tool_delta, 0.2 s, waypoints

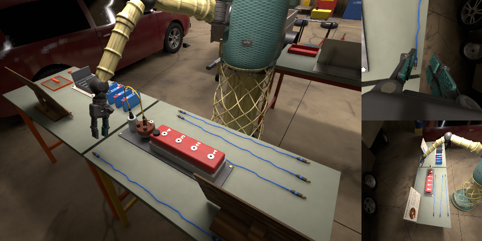R -424 665 743, -10 89 -45, -68 -39 -62, 35. Camera 815, -2 63 78, 100 4 0

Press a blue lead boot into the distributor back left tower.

R473494544504487489500
